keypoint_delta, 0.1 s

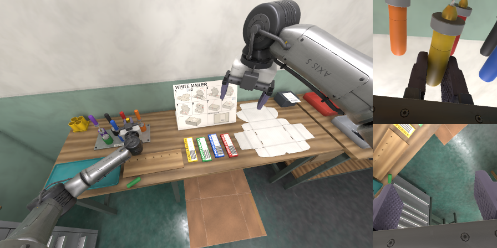R 161 249 314, 0 100 0, 91 0 -42, 94. L -323 569 501, -41 1 91, -91 1 -41, 21. Camera 741, 0 76 65, 100 0 0

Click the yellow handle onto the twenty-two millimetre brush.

R500501499500499501500499500 L500512496510504504492505496
